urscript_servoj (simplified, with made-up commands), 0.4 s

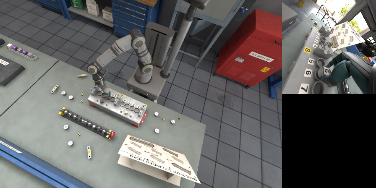R joints 48 13 6 112 37 69 -121, 372 -147 135, 0 0 -100, 48 88 0, 15, tips 13 20 104, 13 57 105, 5 38 53. Torso joints 564. Base. Camera 720 178 990, -47 -12 -87, -41 90 10
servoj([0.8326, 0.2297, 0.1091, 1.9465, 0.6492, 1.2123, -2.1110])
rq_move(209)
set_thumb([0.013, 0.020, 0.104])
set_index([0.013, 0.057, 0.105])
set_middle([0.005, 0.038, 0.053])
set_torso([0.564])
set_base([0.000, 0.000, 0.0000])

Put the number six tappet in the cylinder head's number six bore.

servoj([0.8320, 0.2436, 0.1089, 1.9653, 0.6603, 1.1788, -2.1225])
rq_move(255)
set_thumb([0.014, 0.031, 0.101])
set_index([0.014, 0.046, 0.102])
